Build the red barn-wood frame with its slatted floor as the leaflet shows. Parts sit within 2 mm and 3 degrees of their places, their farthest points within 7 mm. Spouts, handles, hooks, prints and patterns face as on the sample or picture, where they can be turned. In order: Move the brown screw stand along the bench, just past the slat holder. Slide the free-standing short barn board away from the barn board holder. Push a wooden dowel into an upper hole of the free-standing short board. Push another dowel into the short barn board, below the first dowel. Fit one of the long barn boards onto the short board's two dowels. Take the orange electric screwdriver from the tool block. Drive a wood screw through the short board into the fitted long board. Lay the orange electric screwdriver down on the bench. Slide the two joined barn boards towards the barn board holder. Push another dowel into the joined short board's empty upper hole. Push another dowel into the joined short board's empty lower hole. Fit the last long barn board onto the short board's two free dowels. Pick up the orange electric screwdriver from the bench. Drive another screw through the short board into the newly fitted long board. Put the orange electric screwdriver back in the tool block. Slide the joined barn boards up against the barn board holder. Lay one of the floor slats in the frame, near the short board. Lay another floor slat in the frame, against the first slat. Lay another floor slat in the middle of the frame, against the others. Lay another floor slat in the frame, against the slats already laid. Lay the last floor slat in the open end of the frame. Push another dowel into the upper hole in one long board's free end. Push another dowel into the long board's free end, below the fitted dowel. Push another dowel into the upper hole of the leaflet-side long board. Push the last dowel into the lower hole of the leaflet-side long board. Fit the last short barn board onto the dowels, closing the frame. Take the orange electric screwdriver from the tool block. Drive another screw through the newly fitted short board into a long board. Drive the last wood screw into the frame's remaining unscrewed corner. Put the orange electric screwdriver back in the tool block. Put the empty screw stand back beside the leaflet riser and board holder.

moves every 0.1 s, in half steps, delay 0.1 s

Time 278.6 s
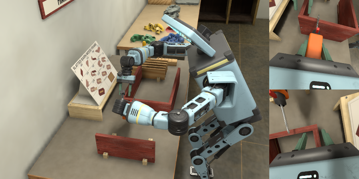C533 R478740607489591460403499526050e534699687 L488739567520565574596500474042e545703490

R571482523e515490565 L518476501e513492490
R562496522e515498554 L508488501e505496495
R543498515498500498500e510500535
R521500507 L500500500
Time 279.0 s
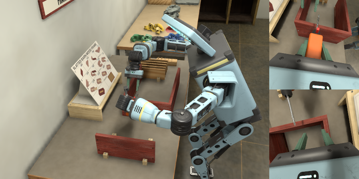C533 R491736612488591460403499526050e536696699 L492735567520565574596500473042e548701487

R507500503
hold
hold
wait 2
B500498497
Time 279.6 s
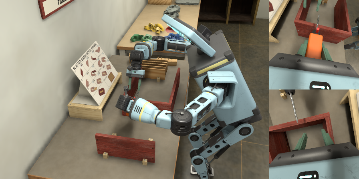C533 R492736612489591459403500526050e537696701 L492735567520565574596500473042e548701487

B499493488
B499486475
B498479463
B498474454
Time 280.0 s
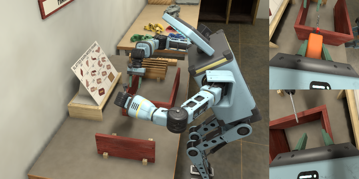C533 R494736623487591460405500531050e541696707 L491735578524564573595500469042e544701493

B497470447
B496468443
B496468443
B497469445
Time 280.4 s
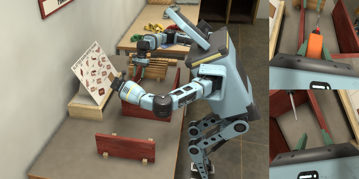C533 R501736658481591462411500546050e560696732 L491735614536564568588500453042e530701520

B497473451
B498478460
B499484471
B499491483
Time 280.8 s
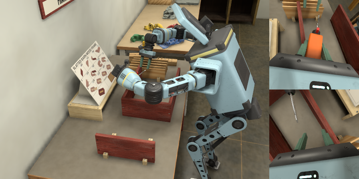C533 R511736687475590465418500558050e582696753 L495735645545565562581500441042e520701548

B500496492
B502494489
B504488476
B506480462
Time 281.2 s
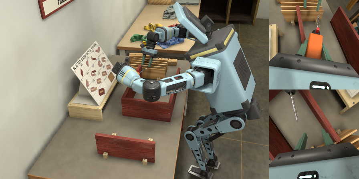C533 R514736694474591467421500561050e589696758 L496735652547564560579500438042e518701556

B507473451
R501500504500500500500 B508469442
B509467438
B509468439
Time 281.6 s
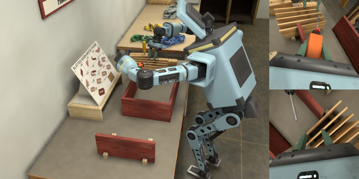C533 R528736725469591471432500573050e609696775 L504735687556564552568500426042e510701585

B508470443
B507473449
B506479459
B504486472
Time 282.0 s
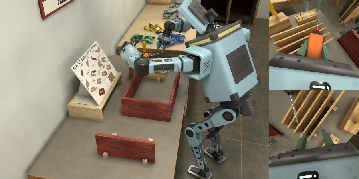C533 R547736756465591477445500583050e636696791 L517735722564565541554500416042e505701622

B502493486
hold
hold
hold
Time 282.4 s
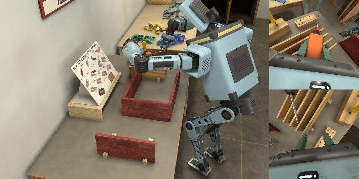C533 R552736762464591478448500585050e646696795 L521735729565565539551500414042e506701633

hold
hold
hold
hold
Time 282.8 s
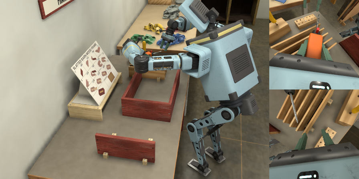C533 R552736762464591478448500585050e645696795 L521735729566565539551500414042e505701633

R509500507 L498498502498498498500
R519500515 L497498505495494497500
R531500529 L496496511489486496500
R540500536 L494496515485480494500
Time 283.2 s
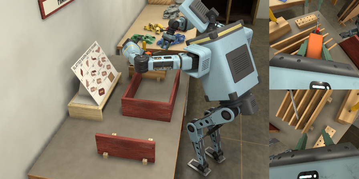C533 R554736764464591478448500585050e647696796 L520735730565565540554497416042e505701633

R535500531 L493494519482476491500
R524500520 L491496520480472489500
R512500510 L489496520478470489500
L489494522478472489500
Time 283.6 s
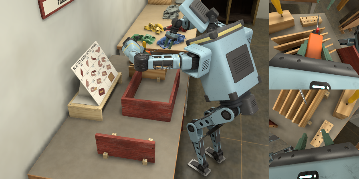C533 R561736770464591478448500585050e655697799 L518734734561567542569481430042e505699636

L491494522480472487500
L491494522482470487500
L491494520482470489500
L491494520480470489500
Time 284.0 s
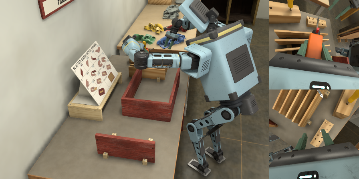C533 R561736770464591478448500585050e655697800 L516733739557568545580465451042e505697639

L489494522480470487500e501482518
L489494522482470487500e501482518
L491494522482470487500e502486514
L491494520484470486500e501490516
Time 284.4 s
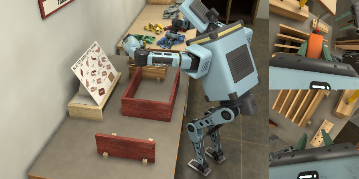C533 R561736770464591478448500585050e655697800 L514733744553571547585452477042e506694643

L489494522484470486500e502490514
L491496522484470486500e501488520
L491494522484470486500e503482516
L489494520484470486500e503484518
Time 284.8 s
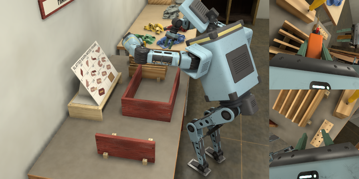C533 R561736770464591478448500585050e655697799 L512732749549572550582442503042e506692646

L489494520483468484500
L489494522486468486500
L491494522486470486500
L491494520485470484500
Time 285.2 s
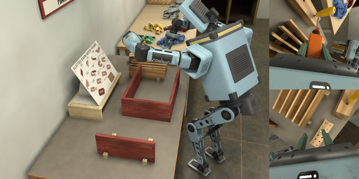C533 R561736770464591478448500585050e655697799 L510731754544573552571436530042e507689650

L491494520485468484500
L489494522488468486500
L489494522488468486500
L491494522487468484500
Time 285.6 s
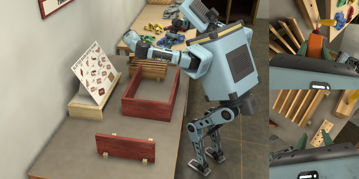C533 R561736770464591478448500585050e655697799 L508730758540574554554434552042e508687654

L491492520487468484500
L491494520487468484500
L489494522489468484500
L491494522489468484500
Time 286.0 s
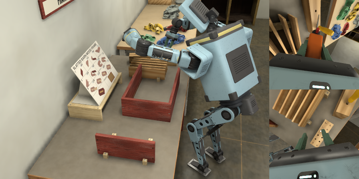C533 R561736770464591478448500585050e655697799 L506729763535575556530435570042e509684658

L491494520489468484500
L491494520489468484500
L489494522491468483500
L489492522491468483500
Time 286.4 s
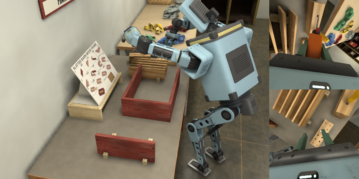C533 R561736770464591478448500585050e655697799 L504728768530576557504439579042e511682662

L491494520491468483500
L491494520491468483500e511484520
L491494522493468483500
L491492522493468483500
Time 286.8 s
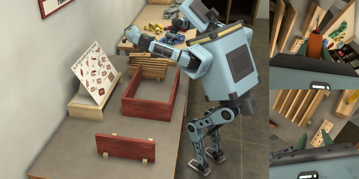C533 R561736770464591478448500585050e655697799 L501727773526577559476446581042e513680667

L489494520493468483500
L489494520493466483500
L491494520495466483500
L491492522495468483500
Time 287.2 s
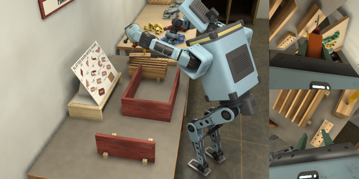C533 R561736770464591478448500585050e655697799 L499726778520577560450455574042e515678671

L489494522495468483500
L491494522495468483500
L491494520497468480500
L491492520497468480500
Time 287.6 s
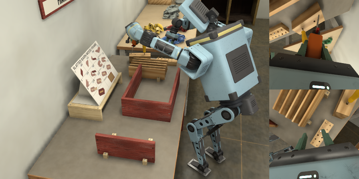C533 R561736770464591478448500585050e655697799 L497725783515577562427467560042e518677676

L489494520497468482500
L491494522497468482500
L491494520497468482500
L489494520497468482500
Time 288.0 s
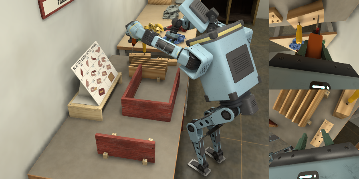C533 R561736770464591478448500585050e655697799 L495724787511577563411480540042e521677682

L489494520499466482500
L491494520499468482500
L493494517499472484500
L492494515502476486500
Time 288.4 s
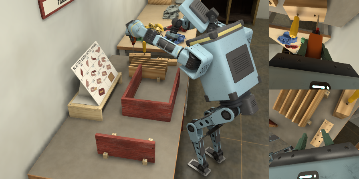C533 R561736770464591478448500585050e655697799 L493723792506577564402493517042e524678687

L493496509500482490500
L497498507501488494500
hold
hold
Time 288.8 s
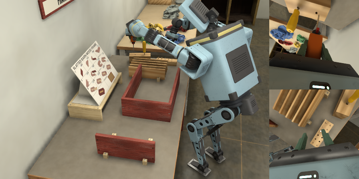C533 R561736770464591478448500585050e655697799 L492723794503576564400500505042e526679690

hold
hold
L500496498
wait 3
L502500502
L507506505
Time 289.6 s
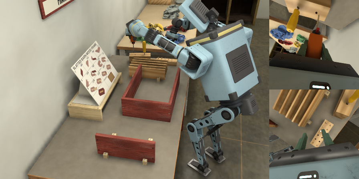C533 R561736770464591478448500585050e655697799 L492723794503576564400500505042e526678690

L512514510
L512518512
L510514511500500498500
L507510507
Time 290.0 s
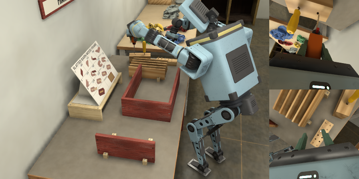C533 R561736770464591478448500585050e655697799 L494726796503576564400500505042e527680691

L505506503500500500500
L502502500
L500504498
L500508498
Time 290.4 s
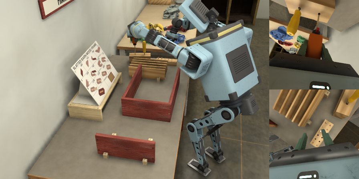C533 R561736770464591478448500585050e655697799 L495728797503577564400500505042e527681692

L500512500
L500510500
L500506500
L502504500
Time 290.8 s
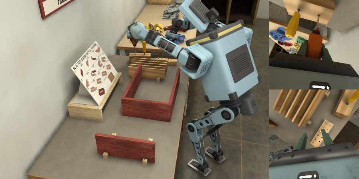C533 R561736770464591478448500585050e655697799 L495730797503577564400500505042e527682692

hold
hold
hold
L498504498
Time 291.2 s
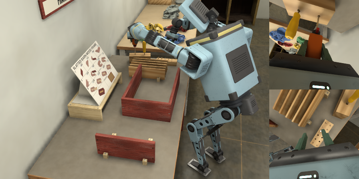C533 R561736770464591478448500585050e655697799 L495731797503577564400500505042e527682692

L500510498
L500524500
L500534500
L500540500
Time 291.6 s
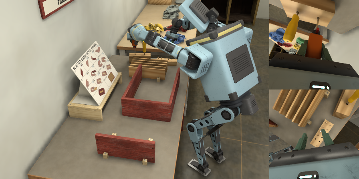C533 R561736770464591478448500585050e655697799 L495735797503576564400500505042e526684692

L500540498
L500534498
L500522498498500500500
L500514498
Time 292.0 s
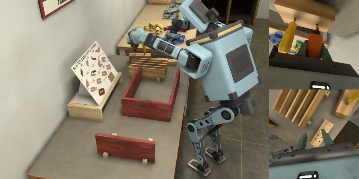C533 R561736770464591478448500585050e655697799 L495743797504576565400501505042e526688692

L502508498
hold
hold
hold
L500498498498500500535
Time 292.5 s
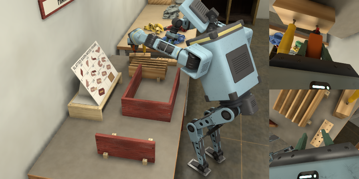C533 R561736770464591478448500585050e655697799 L495745797503576564400500505042e526689692

hold
hold
hold
hold
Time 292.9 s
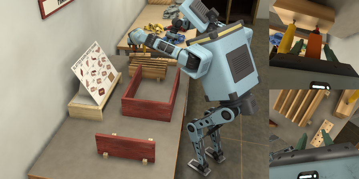C533 R561736770464591478448500585050e655697799 L495745796503577564400500505077e526689692

hold
hold
L501496496
L501488492
L499478482
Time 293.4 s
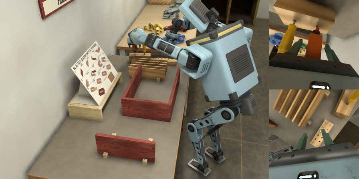C533 R561736770464591478448500585050e655697799 L495744796503577564400500505077e526688692

L500470474
L498458466
L500452460
L503452457
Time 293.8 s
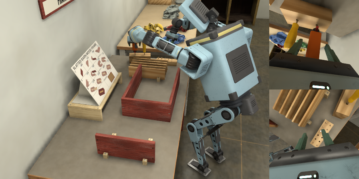C533 R561736770464591478448500585050e655697799 L495738791503577564400500505077e522681685

L509456454
L522468448
L539480443
L551490439
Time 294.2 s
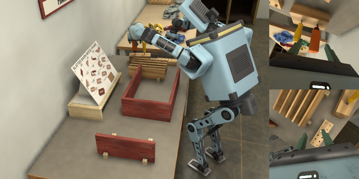C533 R561736770464591478448500585050e655697800 L497729780503577564400500504077e519669674

L552496443
L540500459
L525502478500502498500
L511502490
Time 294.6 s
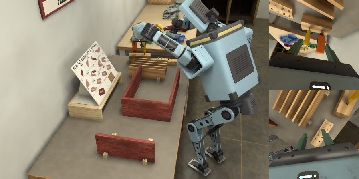C533 R561736770464591478448500585050e655697799 L507727768502577564400500504077e520659662

L501502496500500500500
L500500500
hold
hold
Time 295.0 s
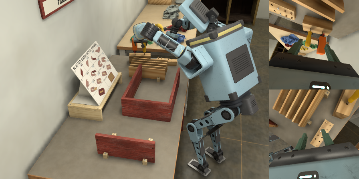C533 R561736770464591478448500585050e655697799 L508727767503577564400500504077e520658660

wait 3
L498502502
hold
L500500500
hold
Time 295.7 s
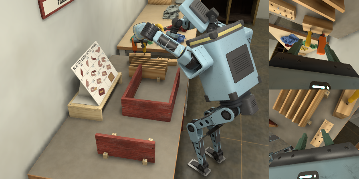C533 R561736770464591478448500585050e655697799 L508728767503577564400500505077e520658661

Le493510493
Le487518492
Le484522490
Le484522490
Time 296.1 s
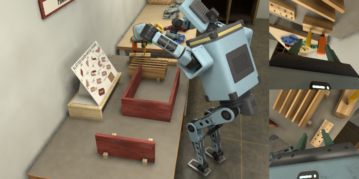C533 R561736770464591478448500585050e655697799 L508728767503577564400500505077e519660660

hold
hold
hold
hold
B499502504
